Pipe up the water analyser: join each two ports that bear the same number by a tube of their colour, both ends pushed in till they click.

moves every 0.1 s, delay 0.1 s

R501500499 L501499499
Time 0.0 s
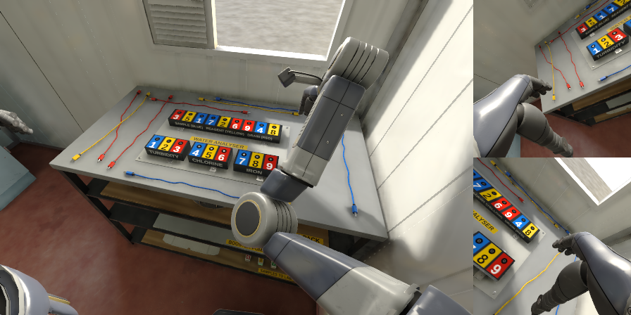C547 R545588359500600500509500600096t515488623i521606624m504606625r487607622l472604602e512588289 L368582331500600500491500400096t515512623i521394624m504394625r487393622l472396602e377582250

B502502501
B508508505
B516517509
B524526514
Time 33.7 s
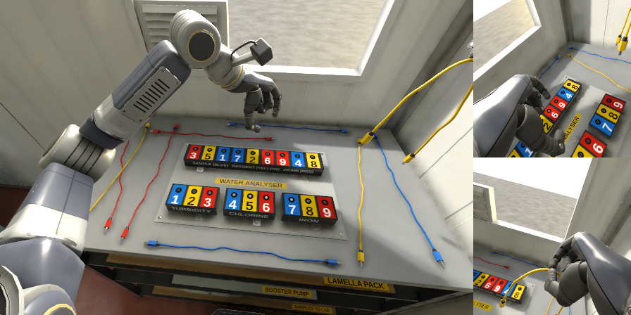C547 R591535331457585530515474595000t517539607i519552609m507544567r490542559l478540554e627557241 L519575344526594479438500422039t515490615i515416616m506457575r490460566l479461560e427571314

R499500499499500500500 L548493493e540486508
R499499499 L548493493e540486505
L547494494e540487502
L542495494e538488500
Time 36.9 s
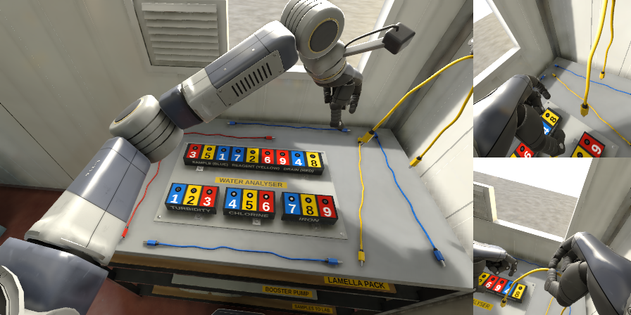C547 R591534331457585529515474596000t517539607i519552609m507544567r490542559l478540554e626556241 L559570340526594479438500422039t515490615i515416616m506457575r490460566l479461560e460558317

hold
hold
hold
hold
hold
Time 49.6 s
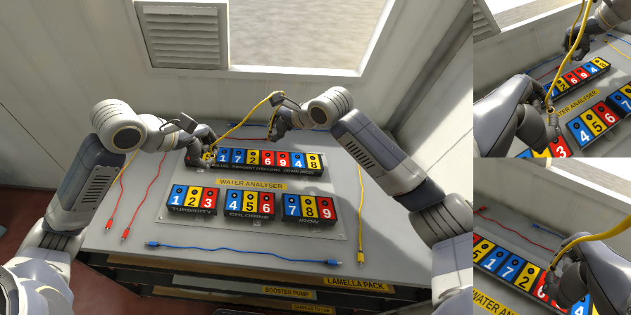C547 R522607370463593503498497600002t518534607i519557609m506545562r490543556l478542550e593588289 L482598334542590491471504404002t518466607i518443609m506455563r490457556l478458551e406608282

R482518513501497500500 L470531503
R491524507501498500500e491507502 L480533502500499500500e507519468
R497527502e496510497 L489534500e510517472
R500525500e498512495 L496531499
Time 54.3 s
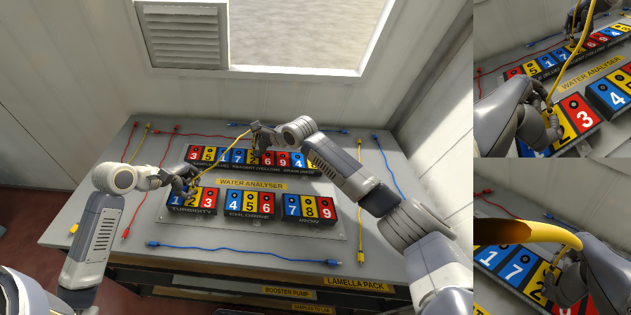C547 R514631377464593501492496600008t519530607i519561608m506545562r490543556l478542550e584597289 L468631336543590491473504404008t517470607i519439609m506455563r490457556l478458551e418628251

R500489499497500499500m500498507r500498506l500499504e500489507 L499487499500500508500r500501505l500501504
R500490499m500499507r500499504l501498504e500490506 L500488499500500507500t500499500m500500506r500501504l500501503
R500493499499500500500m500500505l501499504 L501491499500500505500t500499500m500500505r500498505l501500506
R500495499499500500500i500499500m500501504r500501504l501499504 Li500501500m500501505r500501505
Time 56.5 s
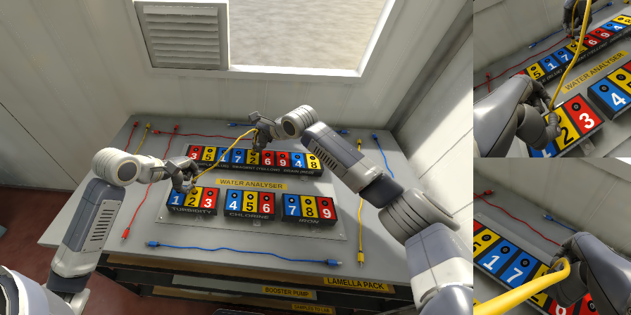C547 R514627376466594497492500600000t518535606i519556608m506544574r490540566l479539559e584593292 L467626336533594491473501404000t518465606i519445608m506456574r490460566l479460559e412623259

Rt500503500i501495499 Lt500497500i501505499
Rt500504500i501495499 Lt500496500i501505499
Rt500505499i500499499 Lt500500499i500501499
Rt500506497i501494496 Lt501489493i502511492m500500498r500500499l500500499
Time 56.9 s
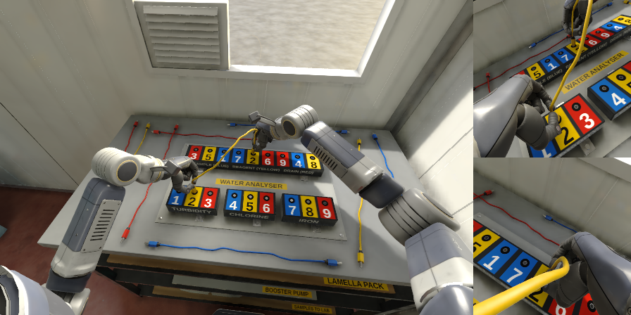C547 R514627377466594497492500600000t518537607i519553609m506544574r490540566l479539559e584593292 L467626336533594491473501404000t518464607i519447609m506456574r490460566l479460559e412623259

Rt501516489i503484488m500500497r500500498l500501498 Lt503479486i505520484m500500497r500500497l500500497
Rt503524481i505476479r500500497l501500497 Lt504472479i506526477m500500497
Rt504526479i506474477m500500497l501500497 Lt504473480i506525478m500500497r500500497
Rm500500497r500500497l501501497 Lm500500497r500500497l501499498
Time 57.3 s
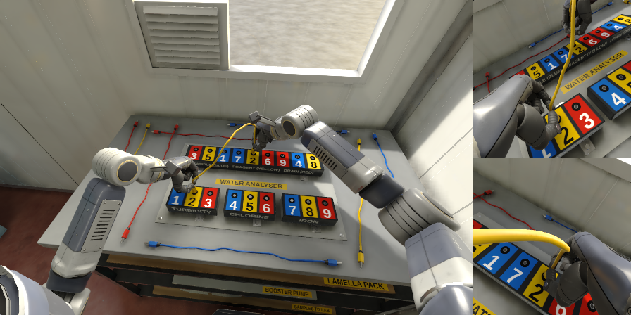C547 R514627376466594497492500600000t518538606i519553608m507544572r490540564l479539558e584593292 L467627336533594491473500404000t518462606i519448608m506456572r490460563l479460557e412623259

R500501498m500500497r500500497l501500498 L500500499m500500497l501499498
R500502498m500500497l500500498 L500501499m500500497r500500497l501499498
R501505499m500500497r500500497l500500498 L500504499m500500497r500500497l500500498
R501508499t504526479m500500497l500500498 L500507499m500500497l500500498
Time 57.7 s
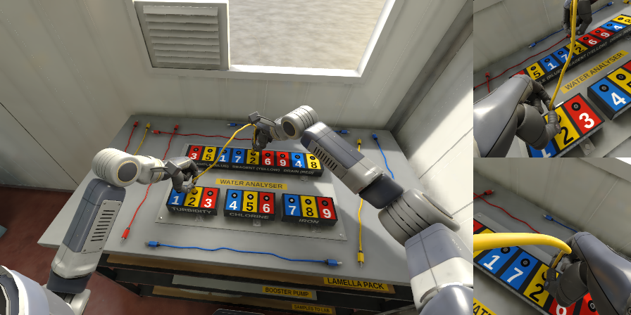C547 R514627376466594497492500600000t518539606i519553608m507544568r490540561l479539555e584593292 L467627336533594491473501404000t518461605i519447608m506456568r490460560l479459555e413624259

R500510498m500500497r500501497l500501498 L500509499i506525479m500500497r500499498l500500498
R500513498i506474478m500500497l500501498 L501511500m500500497l500499498
R499516498 L501512500t504475482m500499498r499499499e501502497
R498519499t504525481i506474479m500501498r499501499l500501499 L502513500i506525481m500499498r499499499
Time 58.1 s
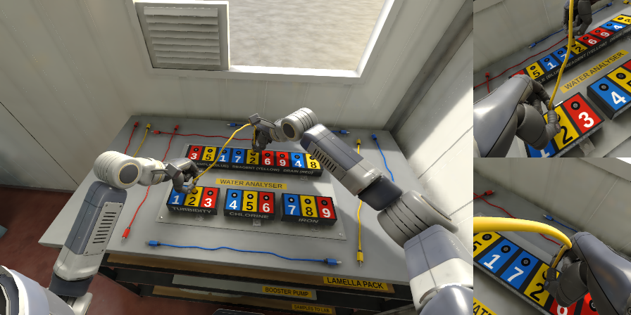C547 R513628377465594498492499600000t518539605i519553607m507544565r491541557l479540552e584594293 L467628337533594493473502404000t519461604i519447607m507456564r491459558l479459552e414625259

R498521499 L502513501
R500522500i506474480r499501499l500501499 L501513502r500499499
R502522501r500502499 L500513502t503476484r500499499
R502518499i506474481 L499511502
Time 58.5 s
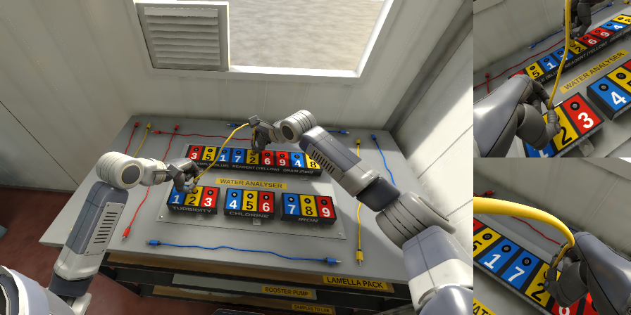C547 R513629378465594499492498600000t519539604i519553606m507545563r490541557l478541551e583595293 L468629338533594493473503404000t519461603i519446606m507455563r490458557l478458551e413625259

R503518497t503525483 L498509500r500499499
R503518496 L498509499
R502518495 L499509498498500501500
R501518495 L500509497
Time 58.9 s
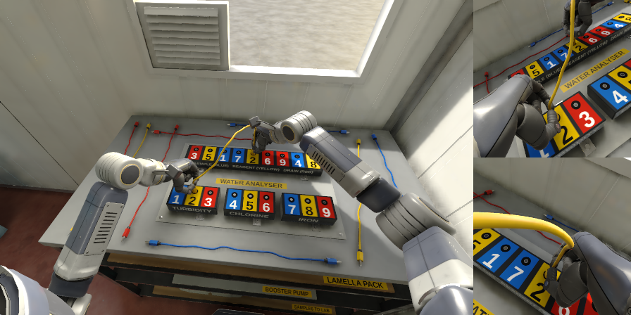C547 R513629378465593499492498600000t519539604i519553606m507545563r490543556l478542551e584595293 L467629337533594493473502404000t519461604i519446606m507455562r490457556l478458551e413625258

R500518496 L501509497
R500518497 L501509499
R501518498
hold
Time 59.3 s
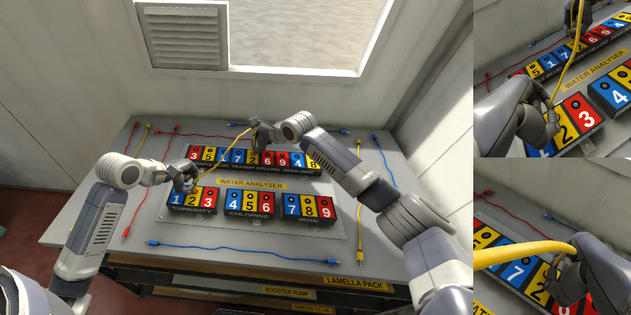C547 R513629378465594499492498600000t519539604i519554605m507545563r490543556l478542551e584595292 L467629337533594493473502404000t519461604i519446606m507455562r490457556l478458551e413625258

hold
hold
hold
R501505498 L501501499
R501494499e502493503 L501494499
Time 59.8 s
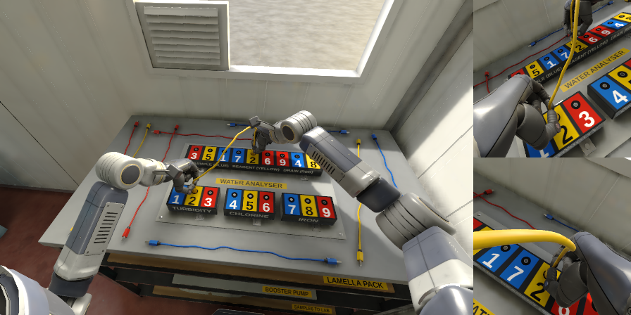C547 R513629378465594499492498600000t519539604i519554605m507545563r490543556l478542551e583595293 L467629337533594493473502404000t519461604i519446606m507455562r490457556l478458551e413625259

R500493499 L501494499
Rt504526480 Lt503475482i506526480
R500499497t503523483i505477482 L500499497t503478485i505523483l500499499
R500502498t503519487i505480486m500501499r500501499l500501499 L500502497t502482488i504520486m500499498r500499498
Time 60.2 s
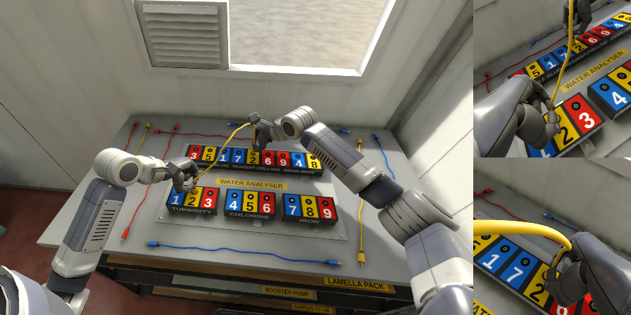C547 R514628376466594497492500600000t518539606i519553608m507545563r490543556l478542551e584593292 L468627335533594491473500404000t518461605i519447608m507455562r490457556l478458551e412623258

L500503498t502486491i504517489l500499498
Rt503522484i505478483l501500500 Lt501487492i503516490m500499499l500500499
R501502498t504524481i506476480l500499501 Lt502484490i504518488m500500501r499500500
Rt504527479i507474478m500499501r500499501 Lt502481488i504520486r500500501l500501501
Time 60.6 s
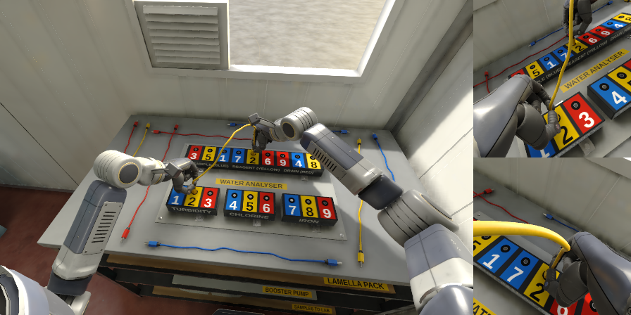C547 R513628376466594497492500600000t518538606i519553608m507546562r490544555l478543550e584594292 L467628336533594491473501404000t518462605i519447608m507454561r490456554l478457549e413624258

Lt503478486i505522484
Rt504526480i506475479 Lt503478485i505522483r500500501
Rt502517488i504484487m500500502r500499502l501500501 Lt501487492i503513490m500501503r500501502l501501502
R503501499t500498498i500505498m500499507r500499504l501498505 L499501499t499505500i499493499m500502507r500501503l501502505
R504500499t498481500i497521500m500500507r500497507l501497506 L497501499t498519501i497478500m500502511r500502509l501502508
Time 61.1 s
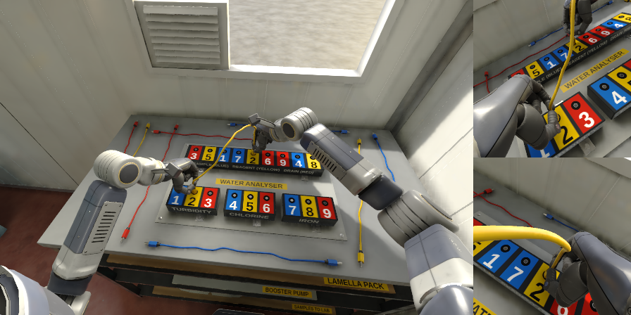C547 R513628376466594497492500600000t518538606i519553607m507545564r490542557l478542551e584594292 L467628336533594491473500404000t518461605i519447607m507455563r490457556l478459551e413624258

R505499499t497479502i497524501m499499509r500498508l501498507 L496499500t497522502i497476501r500502505
R505495499t497481502i497520501 L497496500r500501503
R505492499t498492500i499507500r500500502 L497494500t499507500i499494500m500500502r500500502l500500502
R507485500t500498499r500500501l500500501 L495489501t501501500r500500502
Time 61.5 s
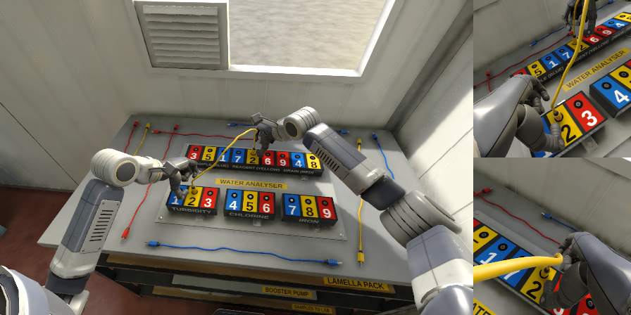C547 R515627376466594497492500600027t515518607i516577608m506543573r490540565l479539559e585594291 L466627336533594491473500404028t515482607i516423608m507457573r490459563l478461558e412624258

R509476500t501500499i500499500 L493482501t501500500i500501500r500500502
R511465500i500499500e507482505 L491474502r500500502
R511456500e508477506 L491466502
R511450500e506474508 L491460501r500501501
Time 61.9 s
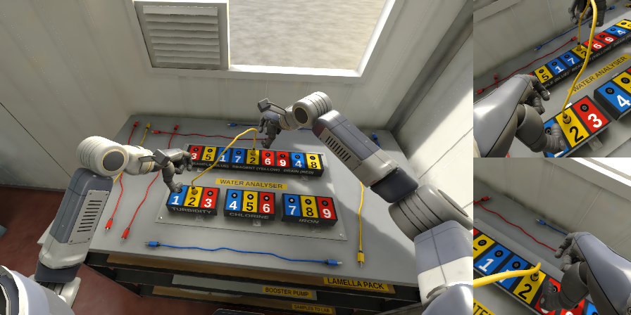C547 R520615377466594497492500600028t516517606i516577608m506543574r490540566l479539559e587589292 L462618337533594491473500404028t516483607i516423608m507457574r490459565l478461559e408620262

R511448498e505474507 L492457501
R515452494500498500500e508477503 L493456502
R519459488500496500500 L493456502500501500500
R526470479500493500500 L495461504500503500500e488470524
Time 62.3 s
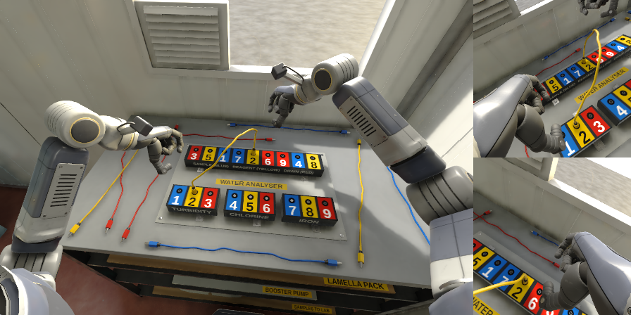C547 R526594375466594497491500600028t516517606i516576608m506543574r490540566l479539559e591578294 L459600338533594491473500404028t516483607i516424608m507457574r490460566l478461559e400608274

R532480471500491500500 L498469507500506500500e492473521
R536488466500489500500 L502478511500510500500e498478519
R539493462500488500500 L504485514500512500500
R540495461499487500500 L505490516500514499500
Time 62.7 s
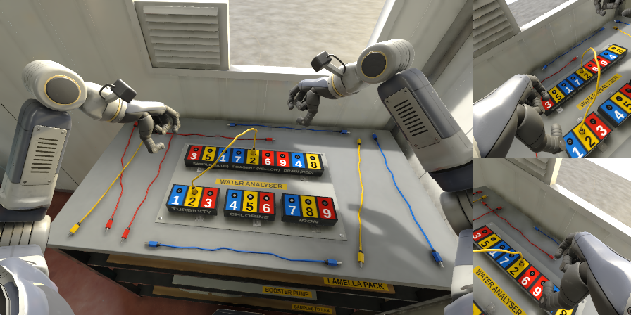C547 R540586362467594493476499597028t516517606i516576608m506543574r490540566l479539559e601578287 L458587342531594487462500408028t516483607i516424608m507457574r490460566l478461559e397597283

R539495461499487500500 L506492516500515499500
R535495465500488500500e518506475 L505494514500514500500
R529496470500490500500 L504495512501511500500
R521497478499493500500 L503496509501508500500
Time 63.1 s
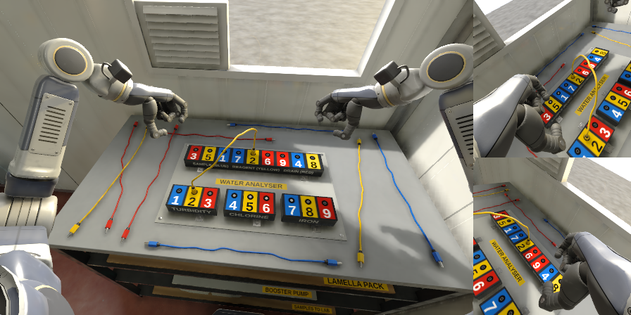C547 R554584348469594488461499592028t516517606i516576608m506543574r490540566l479539559e610582275 L460584348529594481445500417028t516483607i516424608m507457574r490460566l478461559e399590291

R513498486499495500500 L502497505500505500500
R506499493 L500499502500502500500
hold
hold
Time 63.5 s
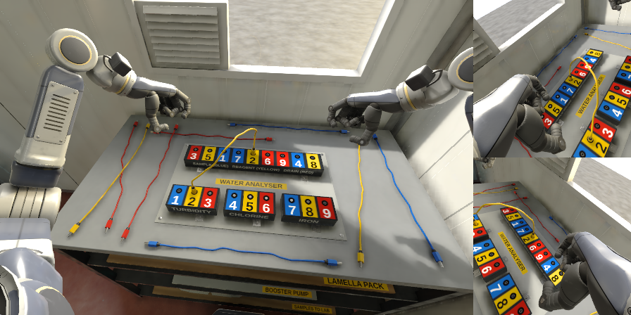C547 R561583341470594484454500589028t516517606i516576608m506543574r490540566l479539559e613583270 L461583351527594479438500422028t516483607i516424608m507457574r490460566l478461559e401588294

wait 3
R500500500
hold
R499500499
hold
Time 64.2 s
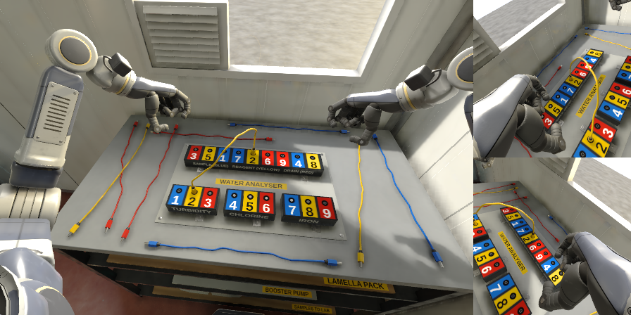C547 R561583342470594484454500589028t516517606i516576608m506543574r490540566l479539559e613583271 L461583351527594479438500422028t516483607i516424608m507457574r490460566l478461559e401588294

hold
B500500501
B499502509
B499504525
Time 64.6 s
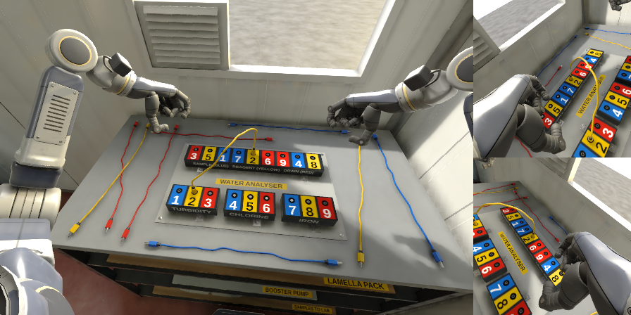C547 R561583342470594484454500589028t516517606i516576608m506543574r490540566l479539559e613583270 L461583351527594479438500422028t516483607i516424608m507457574r490460566l478461559e401588294

B498507541
L497500499 B497509554
B495511562
B495511565
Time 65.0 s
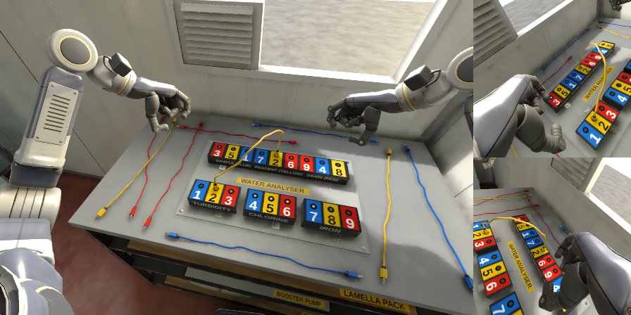C547 R561583342470594484454500589028t516517606i516576608m506543574r490540566l479539559e614583268 L461583351527594479438500422028t516483607i516424608m507457574r490460566l478461559e403588296

B496510562
B497508555
B497507543
B498505527
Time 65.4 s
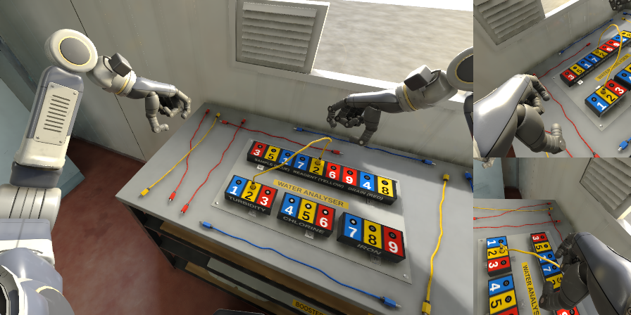C547 R561583342470594484454500589028t516517606i516576608m506543574r490540566l479539559e615583269 L461583351527594479438500422028t516483607i516424608m507457574r490460566l478461559e403588296

hold
hold
hold
hold
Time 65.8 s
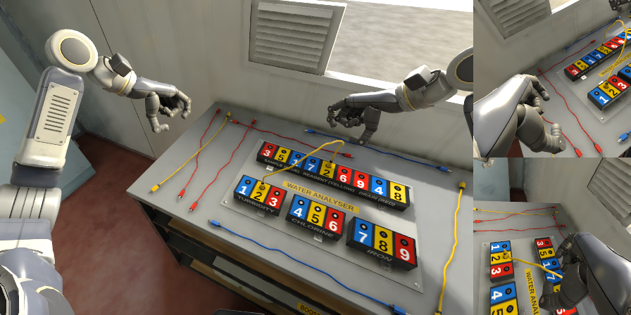C547 R561583342470594484454500589028t516517606i516576608m506543574r490540566l479539559e613583271 L461583351527594479438501422028t516483607i516424608m507457574r490460566l478461559e401588294

hold
hold
hold
hold
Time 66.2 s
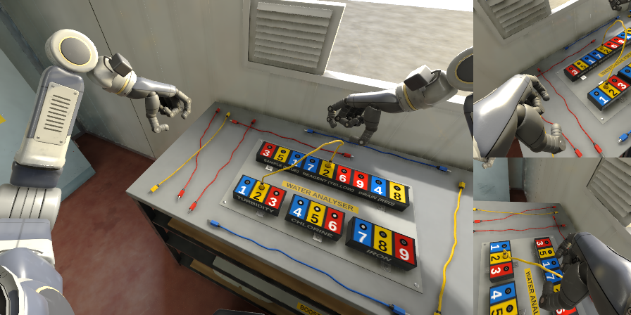C547 R561583342470594484454500589028t516517606i516576608m506543574r490540566l479539559e613583271 L461583351527594479438500422028t516483607i516424608m507457574r490460566l478461559e401588294

Ri500499500 Li500499500
R503500500500502500500t501505500i501495500 Lt499507507i499493508
R506501502500505500500
R511502505500509501500i501495500
R516502507501512501500t500502500i500497500 Lt499502502
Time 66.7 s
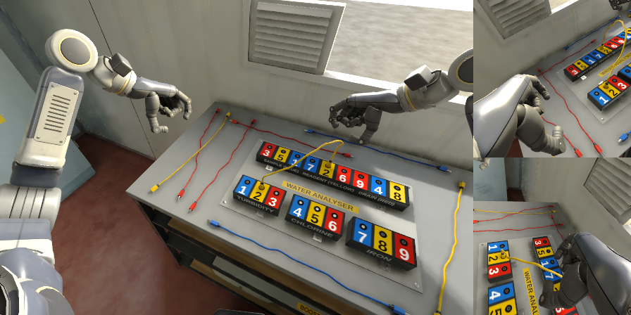C547 R562583342469594485457500590022t517521606i517573608m506543574r490540566l479539559e613583270 L461583351527594479438500422036t516488612i515417614m507457574r490460566l478461559e401588294

R521503509501515501500
R524504511500517501500t500498500
R525505512500518500500t500503499i501494498m500500499r500500499l500500499 Lt500500501
R525504512501519500500t500502500i500499500m500500501r500500501l501500500
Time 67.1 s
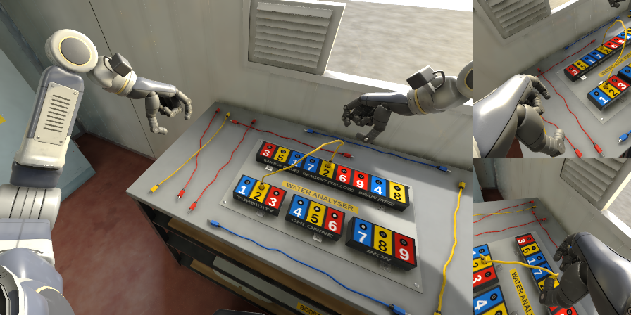C547 R569585346466594492475499597019t517523606i517570608m506543574r490540566l479539559e614585267 L461583351527594479438500422038t515490614i515416616m507457574r490460566l478461559e401588294

R524504511501519501500t500504499i500496499m501500500r500500499l500500499e504501492
R523504511501518501500t500500501i499503501m500500501r500500501l500500501
R524504511501518500500 L500499499
R523504512501518500500
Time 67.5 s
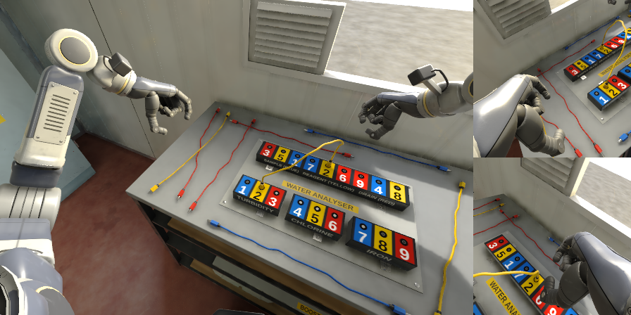C547 R580587352464593502503499600015t517525606i517567607m506543574r490540565l479539559e616585263 L461583351527594479438500422038t515490615i515416616m507457574r490460566l478461559e401588294

R523504512501519501500i500501500
R524504511501519501500 L500500499
R524504511500518501500
R523504511500518501500e500496502
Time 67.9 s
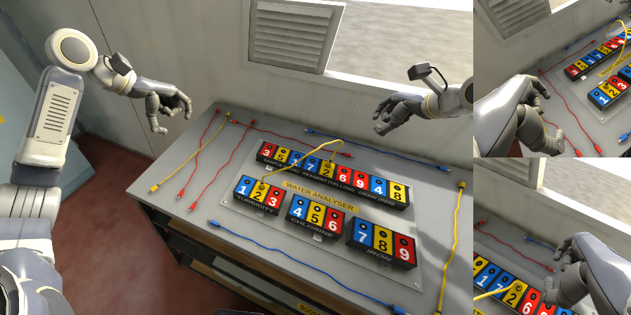C547 R592589359465593515534498594017t517524607i517570608m506543574r490540566l478539560e616586262 L461583351527594479438500422038t515490615i515416616m507457574r490460566l478461559e401588294

R523504512501518500500e500495503
R523504512501518500500
R522504511501518501500
R523504511500519501500 L500499499
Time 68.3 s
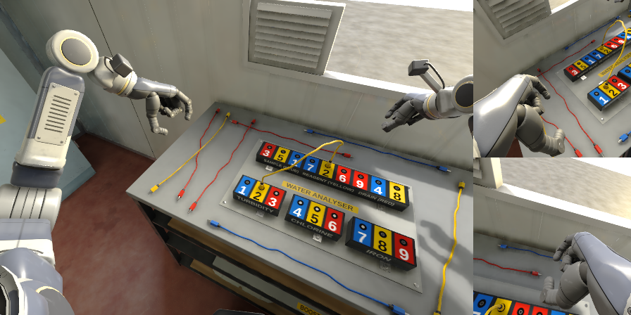C547 R603592365469592525559498581017t517524607i517570607m506543574r490540566l478539560e616585264 L461583351527594479438500422038t515490615i515416616m507457574r490460566l478461559e401588294

R523504512500519500500
R523504512501518500500
R523504512501518501500
R522504512501518501500e496491513
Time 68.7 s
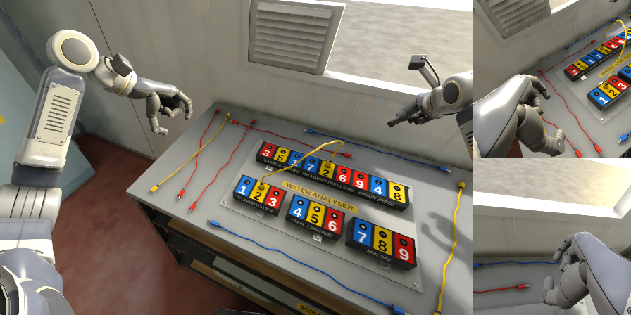C547 R614594371476591533579499561017t517524607i517570607m506543574r490540566l478539560e614584268 L461583351527594479438500422038t515490615i515416616m507457574r490460566l478461559e401588294

R522504511501518500500
R522505511500518500500
R520509511500516501500
R518514510501514500500 L500500500
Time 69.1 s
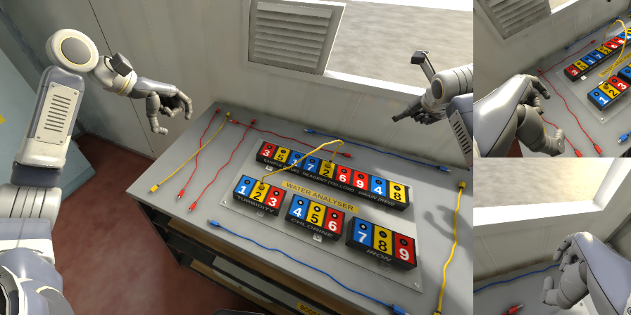C547 R623595376484591538591499541017t517524607i517570607m506543574r490540566l478539560e612580274 L461583351527594479438500422038t515490615i515416616m507457574r490460566l478461559e401588294

R516522507501510500500
R512530506500506500500
R509536504
R507540503e494513500
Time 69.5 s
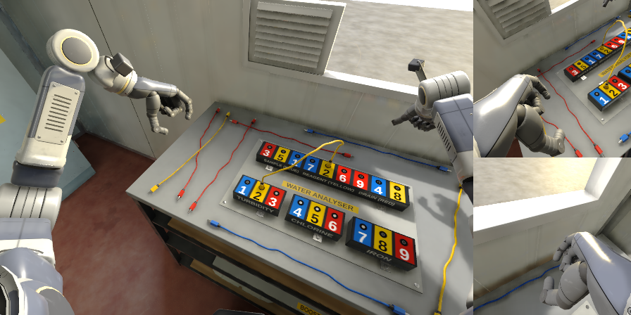C547 R631606381490591541597500523017t517524607i517570607m506543574r490540566l478539560e608581278 L461583352527594479438500422038t515490615i515416616m507457574r490460566l478461559e401588294

R507542503e494513500
R507541503e492513502 L500499499500501500500
R506537502e492511503 L500499499
R504530502e492508503 L500499499500500500500
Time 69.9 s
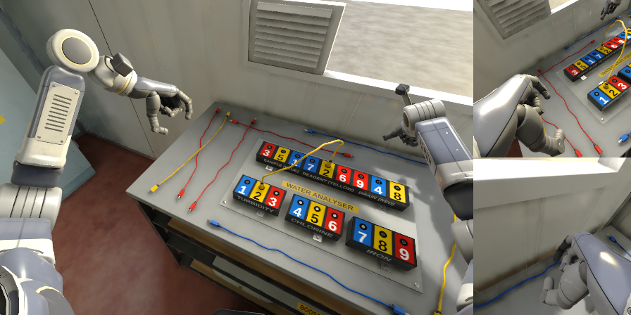C547 R634622383491591541598500522017t517524607i517570607m506543574r490540566l478539560e606587278 L461583352527594479438500422038t515490615i515416616m507457574r490460566l478461559e401587294

R503521501e494505504
R502513500
R501505499
hold
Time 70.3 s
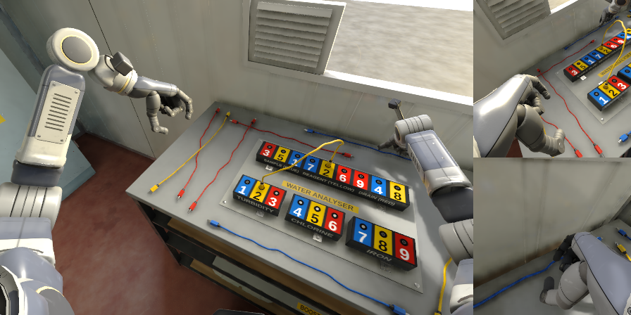C547 R636634384491591541597500522017t517524607i517570607m506543574r490540566l478539560e603590278 L461583352527594479437500422038t515490615i515416616m507457574r490460566l478461559e401587294

hold
hold
R499499499
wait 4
R499501501t501505499i501495500
R498505504500501500500
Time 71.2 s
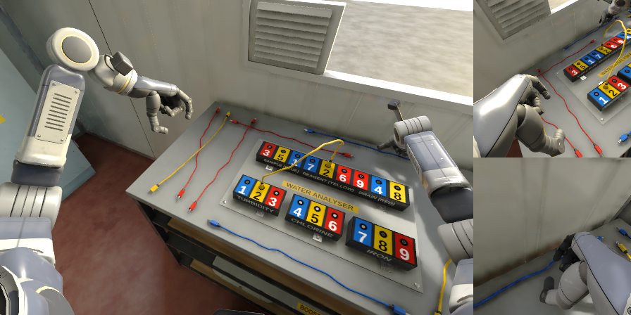C547 R637635384491591541598500522017t517524607i517570607m506543574r490540566l478539560e603590278 L461583352527594479437500422038t515490615i515416616m507457574r490460566l478461559e401587294

R498510508
R497514510501501500500t500502500i500497500
R497516510
R497517509500501500500t500498500i500499500
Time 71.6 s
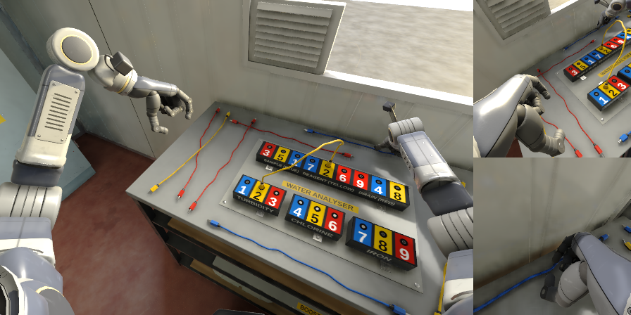C547 R636639388491591541598500521010t518529606i518565608m506543574r490540566l478539560e600590283 L461583352527594479437500422038t515490615i515416616m507457574r490460566l478461559e401587294

R498514506t500503498i500495498m500500499r500500498l500500499
R498511502500501500500t500501500i500499500m500501500r499500500
R499506500t500503499i500496499m500500499r500500499
R500503499t500499501i500502501m500500501r500500501l501500500
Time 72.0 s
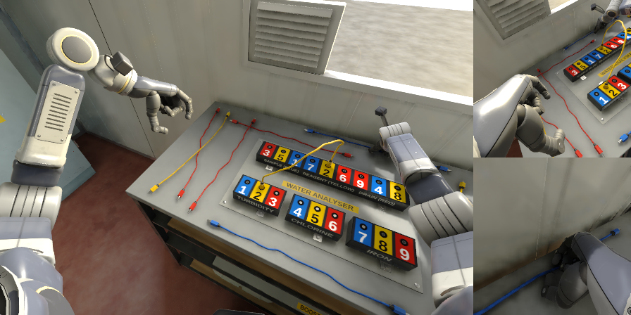C547 R635646391491591541598500520007t517530605i518562607m506543574r490540565l478539559e594588288 L461583352527594479437500422038t515490615i515416616m507457574r490460566l478461559e401587294

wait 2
Rt500499501i499502501
Ri499502501
Rt500503501i500497501
Rt500504500i500496500
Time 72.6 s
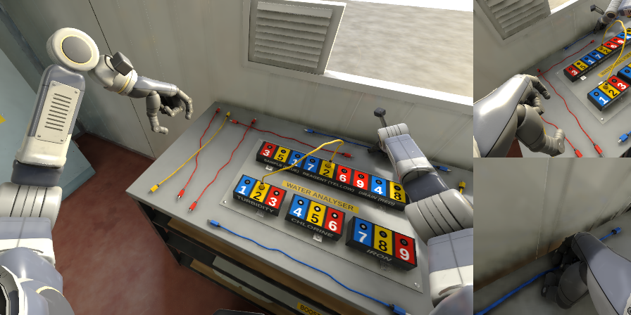C547 R635647392492591541598500520007t518531606i518563607m506543574r490540566l479539559e593588289 L461583352527594479437500422038t515490615i515416616m507457574r490460566l478461559e401587294

Rt500504500i501495500
R499501498t500503500i501495500
Ri501495500
Ri500495500
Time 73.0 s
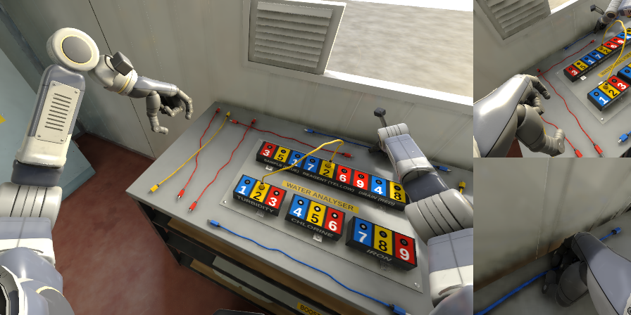C547 R635647392492591541598500520001t518535606i519559608m506543574r490540566l479539559e593588289 L461583352527594479437500422038t515490615i515416616m507457574r490460566l478461559e401587294

Rt499502500i500495500
Ri500495500
Rt500503500i501495499
Rt500503500i501495499
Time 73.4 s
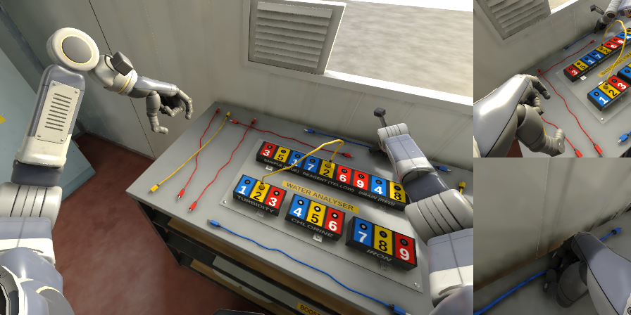C547 R635647392492591541598500520000t518536606i519554608m506543574r490540566l479539559e593588289 L461583352527594479437500422038t515490615i515416616m507457574r490460566l478461559e401587294

Rt500504500i501495499
Rt499500499i500499499
Rt499503498i500496497m500501499r500500499
Rt500506497i501494496m500500497r500500497l500500498
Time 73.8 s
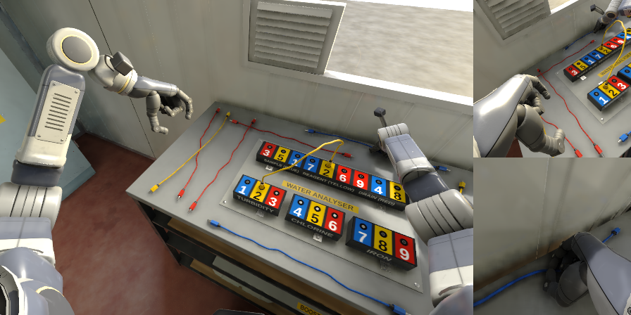C547 R635647392492591541598500520000t518537607i519552609m506543574r490540566l479539559e593588289 L461583352527594479437500422038t515490615i515416616m507457574r490460566l478461559e401587295

Rt500507497i501493496
Rm500500497r500500497l501500497
Rm500500497r500500497
R500499498m500500497r500500497l501501497
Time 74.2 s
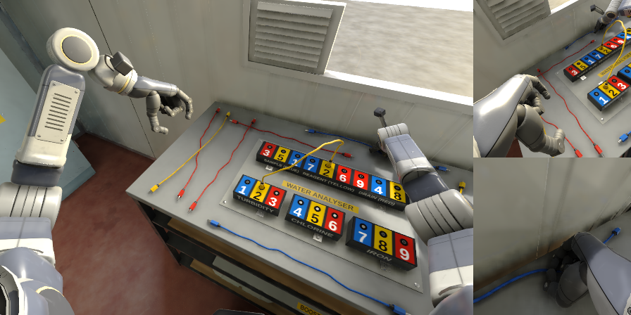C547 R635647392492591541598500520000t518537606i519552608m506543571r490540563l479539557e593588289 L461583352527594479437500422038t515490615i515416616m507457574r490460566l478461559e401587294

R500496498m500500497r500500497
R500491498t500506497m500500497r500500497l500500498
R499485498501499500500t500505498i501495497m500500497l500500498
R499478496501498499500m500500497r500501498
